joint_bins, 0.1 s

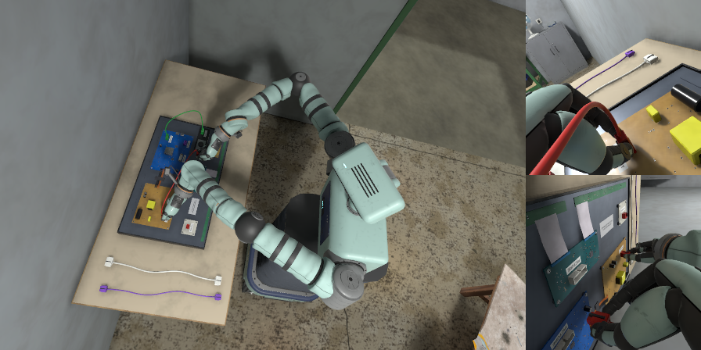R joints 70 77 -66 110 -105 30 119, 577 -201 913, 68 -1 -73, 1 100 0, 3, tips 13 28 104, 13 50 105, 6 37 52. L joints 107 0 -119 34 -128 109 -66, 648 42 865, 35 12 -93, -3 -99 -14, 2, tips 14 -32 103, 13 -55 105, 6 -38 53. Torso joints 195. Base. Camera 482 359 1960, -14 -45 -88, -97 -12 21

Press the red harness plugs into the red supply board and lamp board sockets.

128 128 128 129 127 128 129 0 128 128 128 128 128 128 128 128 128 135 138 130 150 128 129 138 13 128 129 128 128 126 128 128 128 128 128 128 128 128
